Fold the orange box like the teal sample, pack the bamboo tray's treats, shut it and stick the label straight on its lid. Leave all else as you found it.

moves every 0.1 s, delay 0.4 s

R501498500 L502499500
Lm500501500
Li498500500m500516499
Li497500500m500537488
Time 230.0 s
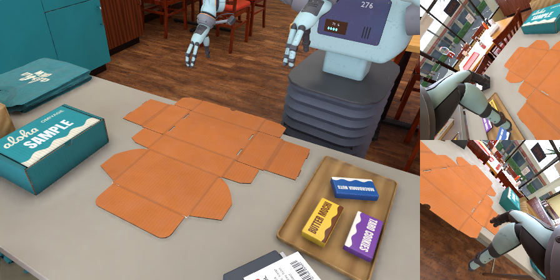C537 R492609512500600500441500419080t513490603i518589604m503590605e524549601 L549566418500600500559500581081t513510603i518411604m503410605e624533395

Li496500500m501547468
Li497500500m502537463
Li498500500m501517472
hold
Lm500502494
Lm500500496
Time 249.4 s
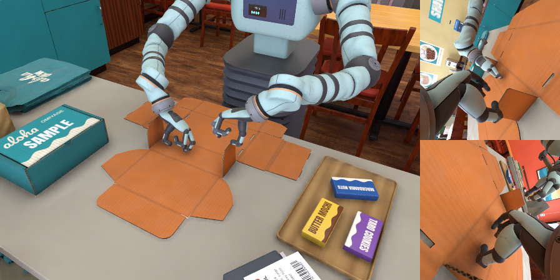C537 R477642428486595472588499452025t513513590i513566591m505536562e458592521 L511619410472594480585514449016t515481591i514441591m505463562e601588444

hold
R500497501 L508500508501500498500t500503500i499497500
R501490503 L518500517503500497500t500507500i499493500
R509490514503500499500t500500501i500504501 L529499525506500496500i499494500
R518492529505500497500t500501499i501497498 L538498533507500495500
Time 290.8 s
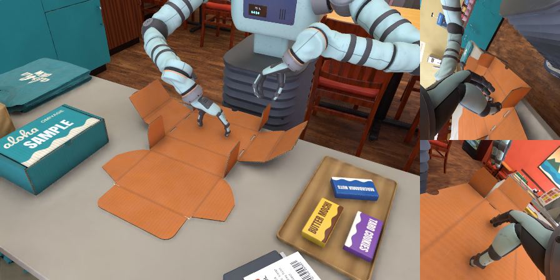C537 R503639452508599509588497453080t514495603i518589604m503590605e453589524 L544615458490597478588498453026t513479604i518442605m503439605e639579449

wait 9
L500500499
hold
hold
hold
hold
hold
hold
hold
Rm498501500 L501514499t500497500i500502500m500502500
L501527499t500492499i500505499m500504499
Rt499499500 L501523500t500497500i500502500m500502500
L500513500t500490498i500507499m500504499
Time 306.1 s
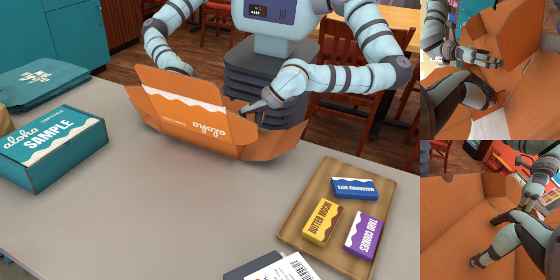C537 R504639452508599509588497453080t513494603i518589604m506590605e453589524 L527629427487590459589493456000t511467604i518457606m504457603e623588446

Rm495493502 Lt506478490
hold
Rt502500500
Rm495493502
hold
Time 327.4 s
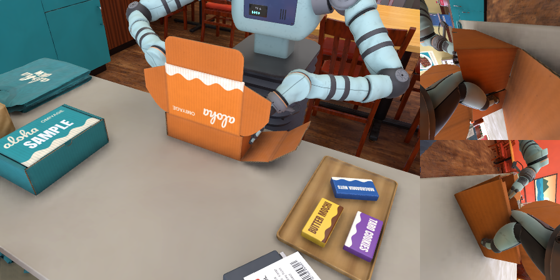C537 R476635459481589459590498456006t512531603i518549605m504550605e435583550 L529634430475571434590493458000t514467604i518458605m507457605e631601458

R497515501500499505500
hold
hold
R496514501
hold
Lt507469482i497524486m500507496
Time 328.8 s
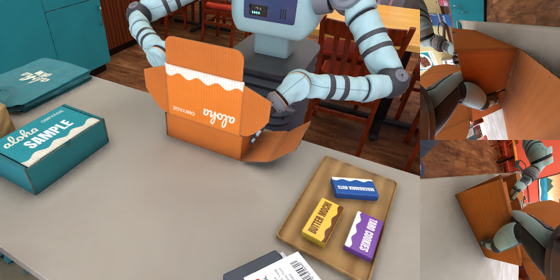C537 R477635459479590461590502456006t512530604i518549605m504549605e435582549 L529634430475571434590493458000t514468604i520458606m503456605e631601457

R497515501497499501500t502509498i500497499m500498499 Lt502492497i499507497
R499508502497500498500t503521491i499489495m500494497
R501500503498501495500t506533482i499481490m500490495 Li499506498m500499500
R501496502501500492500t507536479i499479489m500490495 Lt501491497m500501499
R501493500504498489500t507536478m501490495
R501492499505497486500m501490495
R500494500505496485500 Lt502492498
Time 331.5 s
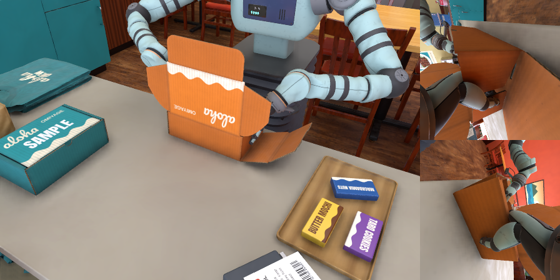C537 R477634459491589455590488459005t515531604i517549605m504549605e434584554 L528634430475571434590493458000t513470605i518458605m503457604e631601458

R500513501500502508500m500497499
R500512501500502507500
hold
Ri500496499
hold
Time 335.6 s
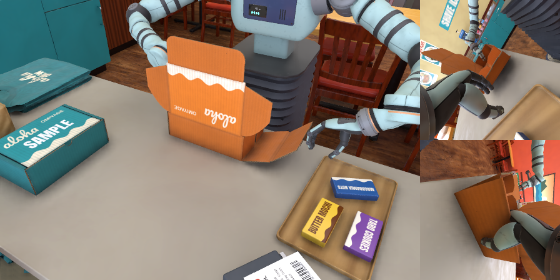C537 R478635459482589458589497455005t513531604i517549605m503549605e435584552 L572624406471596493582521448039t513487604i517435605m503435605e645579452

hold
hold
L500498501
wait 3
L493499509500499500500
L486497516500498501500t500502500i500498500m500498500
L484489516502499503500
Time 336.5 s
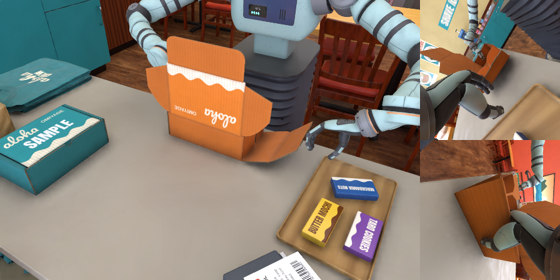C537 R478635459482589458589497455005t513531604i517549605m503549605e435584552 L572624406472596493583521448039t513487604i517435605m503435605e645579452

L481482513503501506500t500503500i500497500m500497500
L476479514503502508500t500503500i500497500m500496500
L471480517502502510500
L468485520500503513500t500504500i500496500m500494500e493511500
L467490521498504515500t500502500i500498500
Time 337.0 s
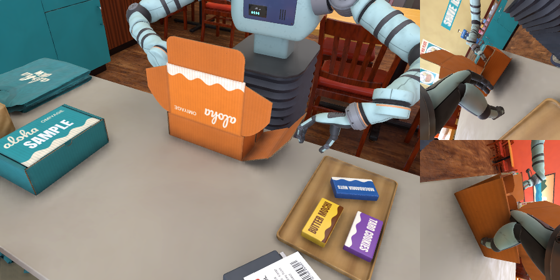C537 R478635459482589458589497455005t513531604i517549605m503549605e435584552 L566621412469595494583524449042t513488604i517433605m503433605e646580453

L468495520498504516500t500505500i500495500m500492500
L468500520498504516500t500502500i500498500m500495500
L470506519497505515500t500506500i500495500m500492500
L473510518497505514500t500502500i500497500m500499500
L477511515498504512500t500505500i501493500m500499500
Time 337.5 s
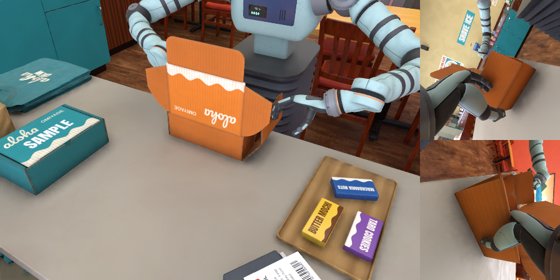C537 R478635459482589458589497455005t513532604i517549605m503549605e435584552 L548613421448585496572542444051t512492604i518429605m503428605e643584453

L481511511498504510500
L485511509498503508500i501495500
L488510507499502504500t501500500i501498500m500501500
L492508505501498495500t500499500i501500500
L495508503502494486500t500496500i501503500m500503500
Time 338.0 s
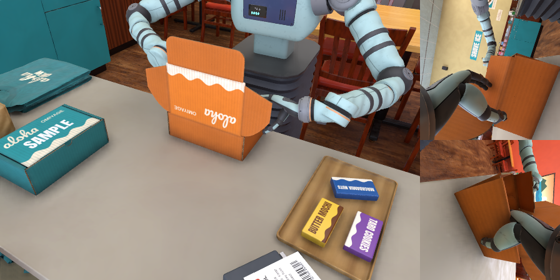C537 R478635459482589458589497455005t513532604i517549605m503549605e435584552 L533617430427568498554556437062t512497604i517423605m503422605e633600458

L497508502503493482500i500506500m500504500
L498508501503494482500t500492500i499506501m500502500
L498507499502495485500m500501500e499480485
L499507499502496486500t500492500i500506501m500503500e497482486
L500506499502496484500t500494500i500506500e494482486
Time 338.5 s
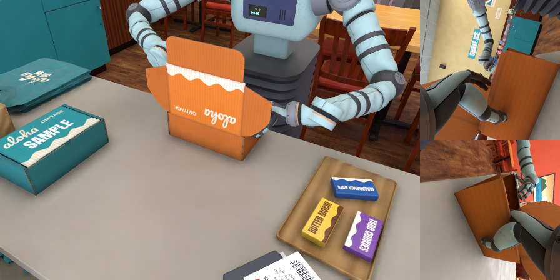C537 R478635459482589458589497455005t513532604i517549605m503549605e435584552 L528623433433574497560552439062t513497604i518421605m503424605e629603459

L499506500501496483500t500495500i500506500m500504500e491480485
L499505500498496484500t500495500i500506500m500503500
Rt500512495 L499505501494497485500t501495500i500505500m500504500
L499505501492497486500i500505500m500504500
L500505501492497486500t500495500i500505500m500504500
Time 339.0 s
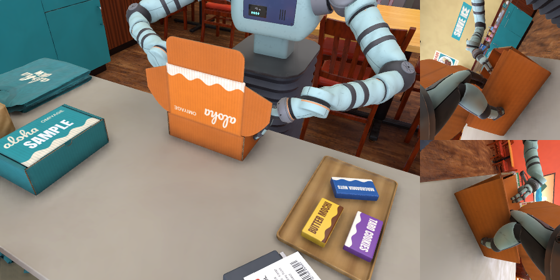C537 R478635459482589458589497455005t513532604i517549605m503549605e435584552 L528627432458591497578534448048t513488604i518427606m503428605e629593451

L500504501492497486500t500495499i500505499m500504499
L500503500492496486500t500494499i500505499m500504499
L503505499494497489500t500494499i500505500m500504500
L505506498496498493500t500494499i500505500m500504500
L504505498t500498500i500504500m500503500
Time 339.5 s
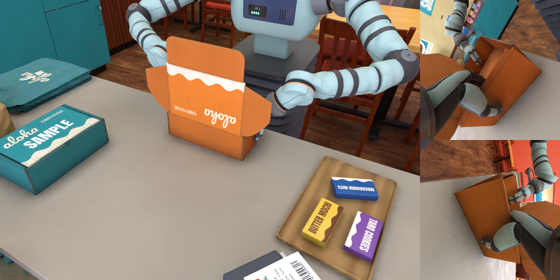C537 R478635459482589458589497455005t513532604i517549605m503549605e435584552 L529631432486598484587505451037t513483604i518433605m503433605e624583444

hold
hold
hold
hold
hold
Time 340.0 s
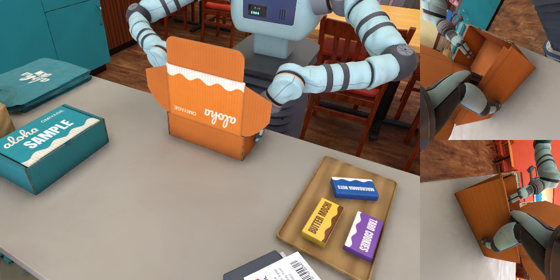C537 R478635459482589458589497454005t513532603i517549605m503549605e435584551 L530633431500597476589489455027t513476603i518437605m503437604e620579442

L503501499502501504500
L504501498505503508500
L505501497506503510500
L505500498506502511500t500499500
L504500498506502511500t500498500i500504500
L503500498506503511500t501495499i500507499m500505499
L503499498506503511500t501495499i500508499
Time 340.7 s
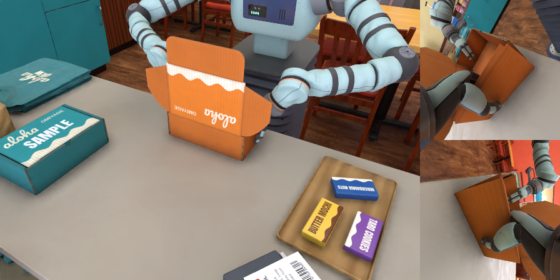C537 R478635459482589458589497454005t513532603i517549605m503549605e435584551 L530634431492598481588498452028t513477604i518436605m503437605e623581443

L503499498506502511500t501494498i500509498m500506499
L503499498504501507500t500494498i500510498m500506499
Lt500494498m500507499
Lt500494498i499510498
Lt500493498i499511498m500507498
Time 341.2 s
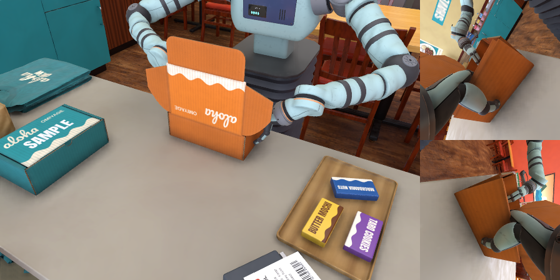C537 R478635459482589458589497455005t513532603i517549605m503549605e435584551 L531634431472596492584521449023t513473603i518437605m503437605e628587447

Lt501492498i499511498
Lt501490498i499511498m500507498
Lt501489497i499512497m500508498
L500498500498499498500t501488496i500513497
L498497501495498492500t501487495i500514496m501509497
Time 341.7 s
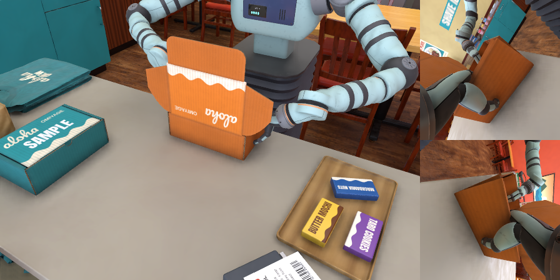C537 R478635459482589458589497455005t513532603i517549605m503549605e435584551 L531634431468595495582525449019t513471602i518440605m503440605e628590449

L497497502493497489500t502485494i500515496m501509497
L497498502493497488500t502484493
R499502501 L497498503493497487500t502482493i499513496m500508498
Rt500511496i500492497m500495498 L497498503493497487500t502480492i499513496
Lt503479491m500507498
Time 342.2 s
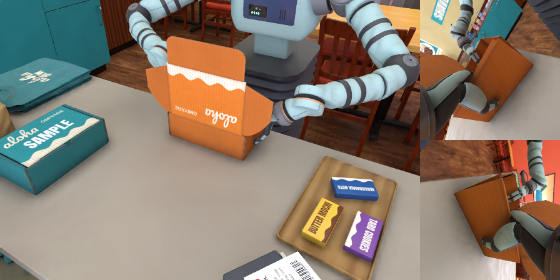C537 R478635459482589458589497455005t513532603i517549605m503549605e435584551 L531634431477597489585515450015t513470603i518443605m504443605e628587447

L500498501501500502500t503477489i499512496
L501498500504502508500t504475488i499513496m500507498
L502498500505502509500t504475488
L502499500505502509500t504475487i500514495m500508497
L502499500505503510500t504474487i500516494m500509497
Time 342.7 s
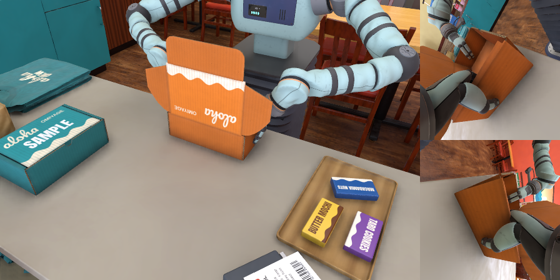C537 R478635459482589458589497455005t513532603i517549605m503549605e435584552 L531634431495598479588494453010t513470603i518447604m504447604e622580443

L502499500506503511500t505474486i499517493m500510496
L502499500506502511500
L501499500504501508500t505473485i499519492m501511495
L500498500502501504500t505475487i500518493
Lt504478489i500515494m501509496
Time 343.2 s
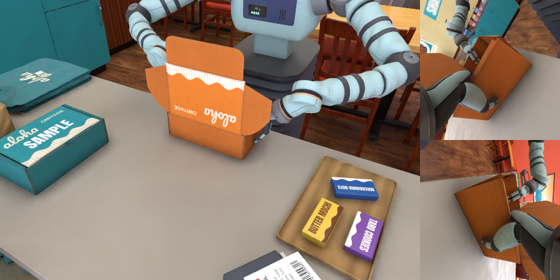C537 R478635459482589458589497455005t513532603i517549605m503549605e435584552 L531634430477597489585515450008t513467602i518447605m503447605e627585446

Lt505474486i499517493m500510495
Lt504475488i500516494m500509496
L500498502499500498500
L499498503496498492500
L498497503493497488500
L496498503492497487500t505474485i500519492m500511495
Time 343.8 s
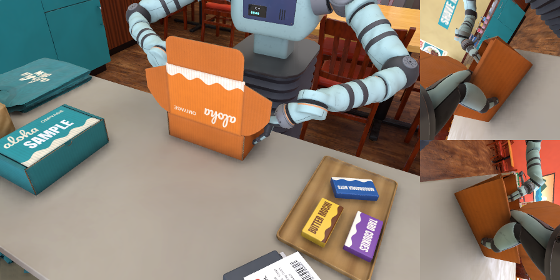C537 R478635459482589458589497455005t513532603i517549605m503549605e435584552 L531634430469595494583523449007t513467602i517448605m503447605e628589448

Lt506471482i500521490m500512494
L500499502502501504500t506469480m501512494
L501498501506503510500
L502499500506503512500m501510495
L501499499504502510500
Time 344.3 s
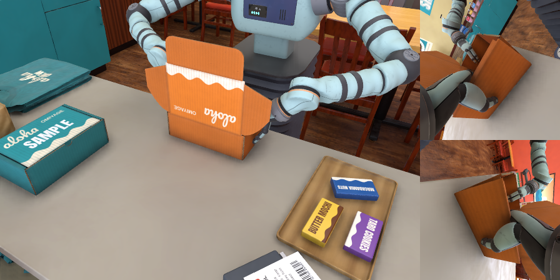C537 R478635459482589458589497455005t512531604i517548604m503549605e435584552 L531634430486598484587504451005t513466603i518449605m503448605e625582444

L500498500
L500497501501500502500t506476486i504515494m501508496
Lt506478488i504513494m501507496
Lt506473484i502516493m500509496
L501498502496500503500t504480490i499511496m500507497e504499501
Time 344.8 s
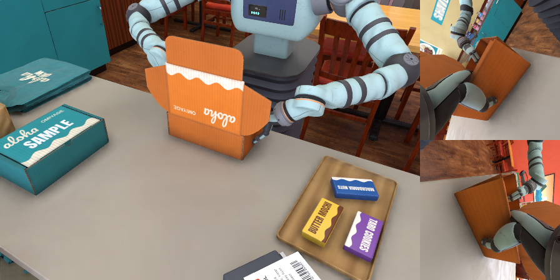C537 R478635459482589458589497455005t512531604i517548604m503548605e435584552 L531635430473596491584519449003t512465602i513450604m503449604e628587447

L501499504489499504500t503488495i499506498m500504498
L501499504484499506500t502491496i500504498m500503498
L501500504482499506500t501494498i500502499m500502499
L500501504486499504500t499496498i500500499m500501499
L500505503t498494498i500501500
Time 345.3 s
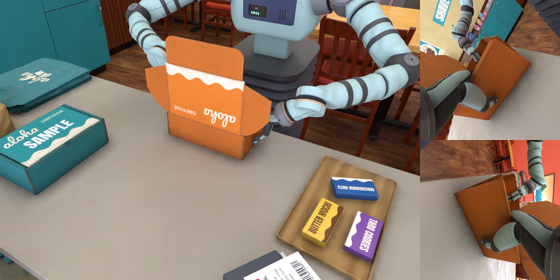C537 R478635459482589458589497455005t512531604i517548604m503548605e435584552 L531634430472595488584519449004t513465602i517450604m503449605e629586447

L499508502496499500500t497492497i500503499m500503499
Rt502512496 L500510501496499498500t498491497i500503500
L500511501496499498500t499493498i500505499
L500512501496499498500
L501514500495499497500t499494498
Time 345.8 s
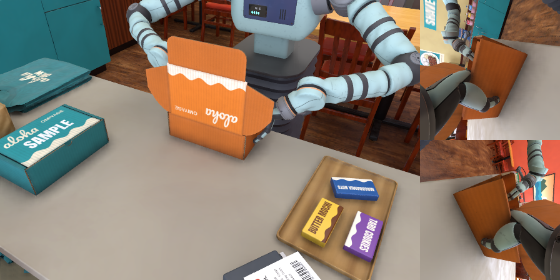C537 R478635459481589458589497455005t512531604i517548604m503549605e435584552 L532634431466588467584513448006t516467603i518448604m503449604e634587450

L501515500494498496500t499495498
L501515500494498496500
Lt500495499
Li500503499
hold
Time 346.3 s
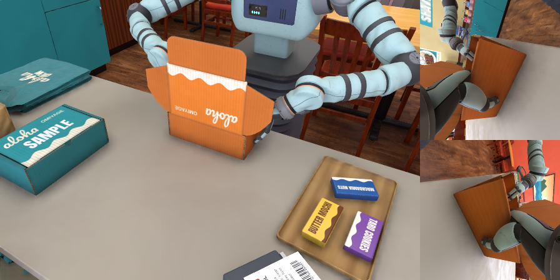C537 R478635459481589458589497455005t512531604i517548604m503549605e435584552 L532634431470589465586509449005t514467603i518449605m503449605e633586449

hold
R499499500 L501507498
R500496499 L500500499t501494498
R500495499t501506498i500497499m500498499 L499497500t500497499i500501500m500501500
Rt499500500i500501500m500501500 Lt499500500i499500500m500500499
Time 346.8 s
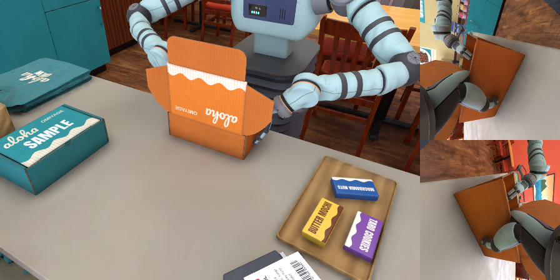C537 R478635459481589458589497455005t512531604i517548604m503549605e435584551 L532635431475589463587504451006t513468603i518450604m503450604e632587449

Rt500499500 Lt499501500i500499500m500499500
Rt500499500i500502500m500502500 Lt499501500i500498500m500498500
Rt500499500i500502500m500502500 Lt500502500i500497500m500497500
Rt500497500i500503500m500504500 Lt500503500i500497500m500496500
Rt500490500i500509500m500509500 Lt500511500i500492500m500492500
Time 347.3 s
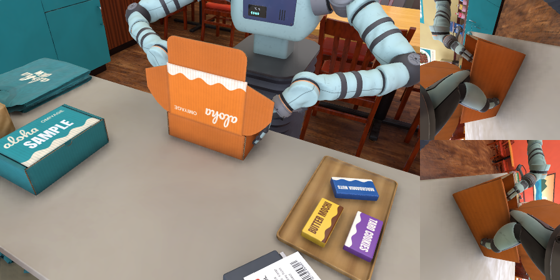C537 R478634459481589458589497455007t513530604i517549605m503550605e434583552 L531635431474589461587503450007t513469604i518449605m503449604e632586449

Rt500490500m500509500 Lm500493501
Ri500507500
Lt500504500
Lm500499500
hold
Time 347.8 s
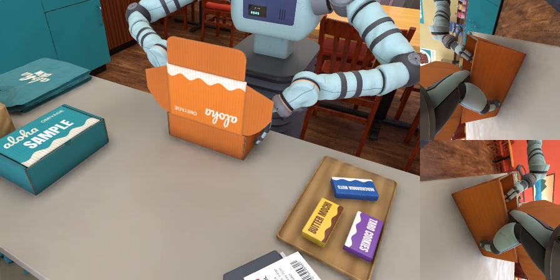C537 R478634459481588457589497455020t513524604i517556605m503556605e434583552 L531635431474588461587503450020t513476604i518443605m503443604e632587449

hold
hold
Li500499500
hold
hold
R500500500
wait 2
R501497501 L501498500
R501488501 L501490500
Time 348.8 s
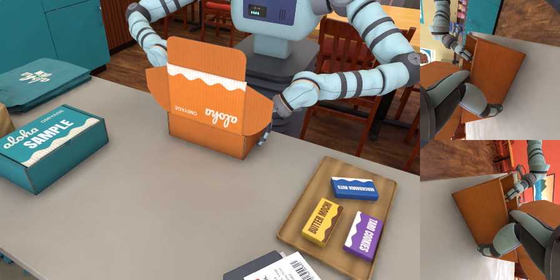C537 R478634459481588457589497455030t512518604i517561605m503561605e435583552 L531635431474588461587503450030t513482604i518439605m503439605e632587449

R500477501 L500480501
R500464502 L500469501
R498455505 L502461501t500504500i500497500m500496500
R494456515501499498500 L507460500t500507500i500494500m500493500
R488462526503499496500 L512464498
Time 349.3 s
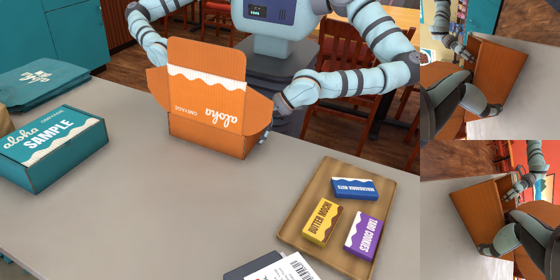C537 R478631459481588457589497455030t512518604i517561605m503561605e434582552 L531632431474588461587503450030t513482604i518439605m503439605e633586448

R483472534504499494500 L518474495
R480481540505498493500 L523484494
R479485542505498493500 L521490494
R479487543505498493500 L517493496
R480488541506498493500 L509496498
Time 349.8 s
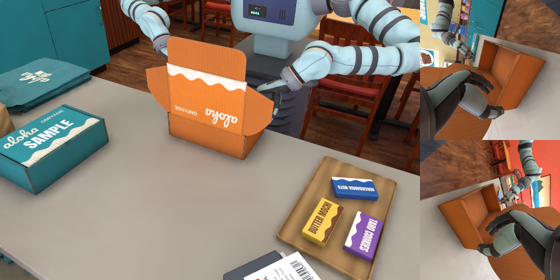C537 R473610467485590460589495455030t512518604i517561605m503561605e429568557 L535613430474588460587503450042t513488604i518434605m503433605e636574445

R481488538505499493500
R482489535504499494500
R484491531504498495500
R488493525504499496500
R491494519503500497500
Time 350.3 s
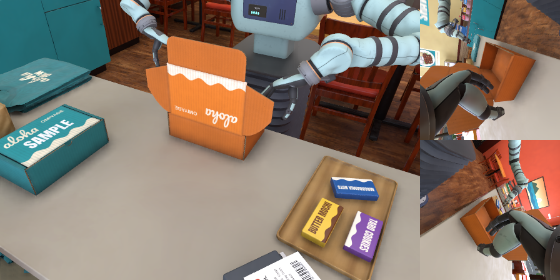C537 R462602489498595468590488457030t512518604i517561605m503561605e427555580 L544609427474588460587503450043t513489604i518433605m503432605e645568448

R495496511
hold
hold
hold
hold
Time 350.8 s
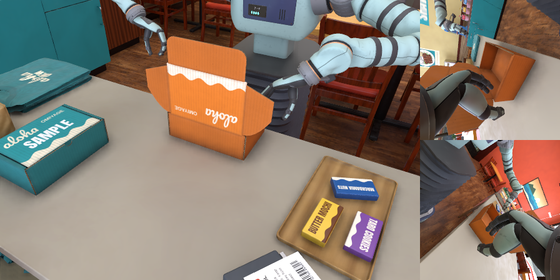C537 R455598503505596473589483458030t512518604i517561605m503561605e431544592 L543609427474588461587503450043t513489604i518433605m503432605e644568448

hold
L502498501
hold
hold
L501499501
hold
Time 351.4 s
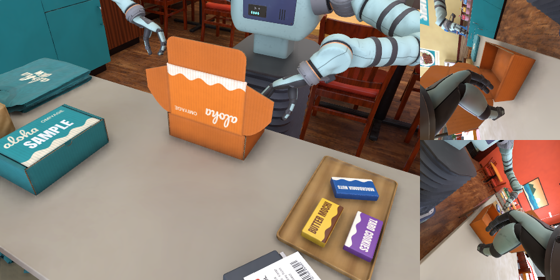C537 R455598503506596474589483458030t512518604i517561605m503561605e431543593 L543609427474588460587503450043t513489604i518433605m503432605e644568448

B500501500
B504507501
B510519502
B517532504
B522542505
B525548506
B525549506
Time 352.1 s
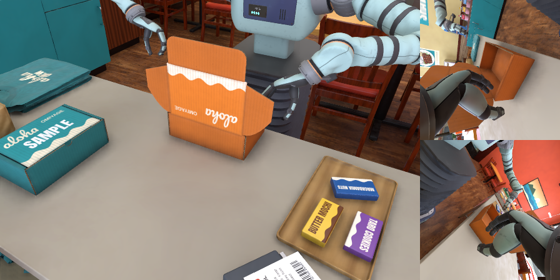C537 R456598502506596473589483458030t512518604i517561605m503561605e432543592 L545609426475588460587502450043t513489604i518433605m503432605e646568447

B524545506
B520538505
B514527504
B507514502
hold
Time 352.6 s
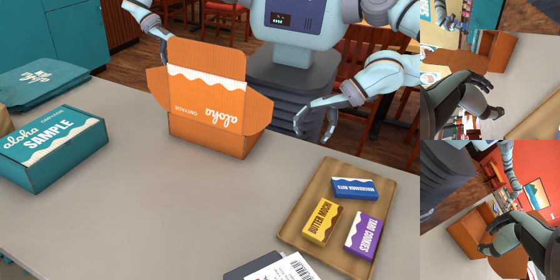C537 R474598475506596474590484460030t512518604i517561605m503561605e445544568 L564610401475588460588504452043t513489604i518433605m503432605e662568428

hold
hold
hold
hold
hold
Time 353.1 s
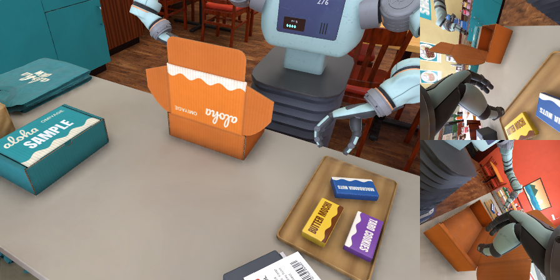C537 R480598466506596474590483460030t512518604i517561605m503561605e453543555 L571609393475588460588503453043t513489604i518433605m503432605e671568417

hold
hold
hold
L500499499
L498503489501501498500t500506500i500494500m500494500
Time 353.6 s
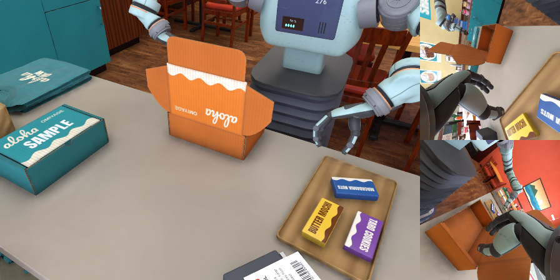C537 R480598465506596474590483461030t512518604i517561605m503561605e453543555 L571609393475588460588503453043t513489604i518433605m503432605e671568417

L494507477501502496500t500512500i500488500m500489500
L490511464502504493500
L488514456503504492500t500507500
L489514457502504492500i500498500
L490511462501504493500
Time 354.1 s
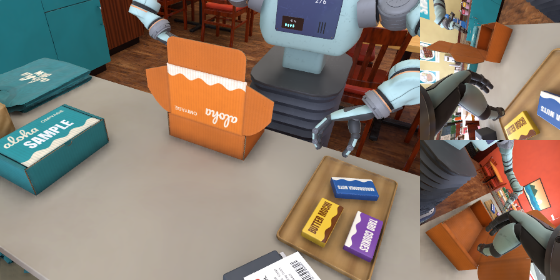C537 R480598466506596474590483461030t512518604i517561605m503561605e453543555 L570610390477589461588502452049t512491604i518430605m503430605e670568416

L492508470501503494500
L495506478501501495500
L498502489
L500499497499500499500
hold
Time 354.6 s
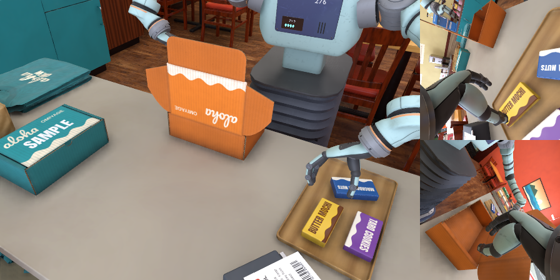C537 R480598466506596474590483460030t512518604i517561605m503561605e453543555 L564618367486593467583493445067t512500604i518421605m503422605e650572409

hold
L502507501
L502516501
L502520501
L502522500
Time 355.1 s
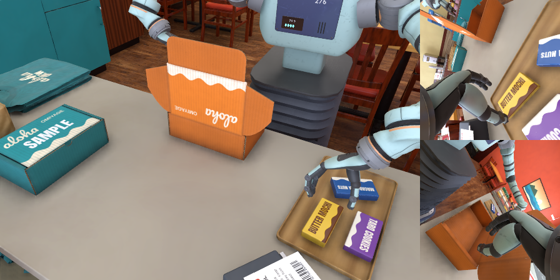C537 R480598466506596474590483461030t512518604i517561605m503561605e453543555 L563620363490594468582490444067t512501604i518421605m503422605e642572407

L502521501
L502519501
L501516501
L501513501t500496500i500504500m500503500
L501507501t500494500i500507500m500505500
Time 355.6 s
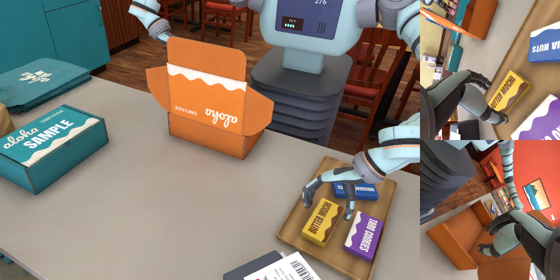C537 R480598466506596474590483461030t512518604i517561605m503561605e453543555 L564630363490594468582490444067t512501604i518421605m503422605e641577408

Lt500494500m500505500
L501501500500499500500t500494500i500507500m500505500
Lt500494500i500507500m500505500
Lt500495500i500507501m500505500
Lt500495500i500507501m500505500
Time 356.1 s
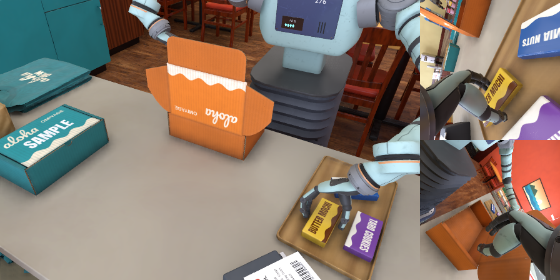C537 R480598466506596474590483461030t512518604i517561605m503561605e453543555 L564637363489594468582490444060t512497604i518423605m503425605e640582410

Lt500501500m501500500
Lt500501500
Lm500499500
hold
hold
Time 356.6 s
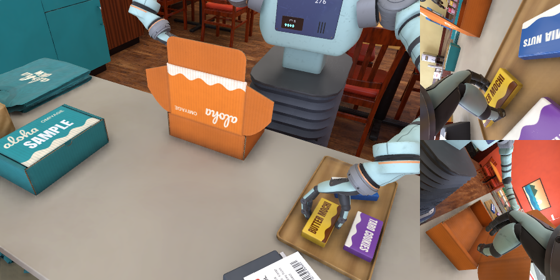C537 R480598466506596474590483461030t512518604i517561605m503561605e453543555 L564637363489594468583491445050t513492604i517428605m503430605e640582410

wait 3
Li501501500
Lt500493500i501504500m500502500
Lt501486499i501508499m500504499
L502498499t501482498i500512499m500506499
L502487500m500506499
L502472501t501484498i500513499m500508499
L501460505
L500456513t500483498e511477494
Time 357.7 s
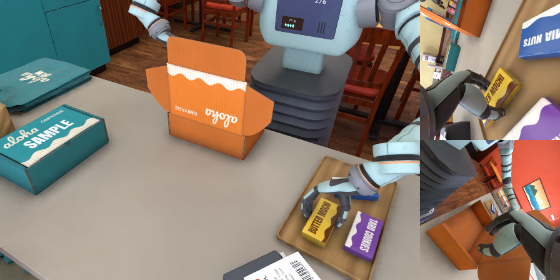C537 R480598466506596474590483461030t512518604i517561605m503561605e453543555 L564637363489594468583491445048t513490604i517430605m503429605e640582410

L499462529500499500500i500511499e518479497
L498473545500497500500e522484501
L497482555500496500500
L496487560501497500500
L496489562501497500500
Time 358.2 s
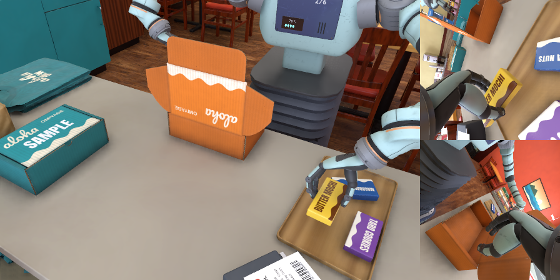C537 R480598466506596474590483461030t512518604i517561605m503561605e453543555 L564620367490594467583490445046t513490604i518431605m503431605e645574408

L496490562501497500500
L496490562501497501500
L495490562501497501500
L487491560501497500500
L477494556501497500500
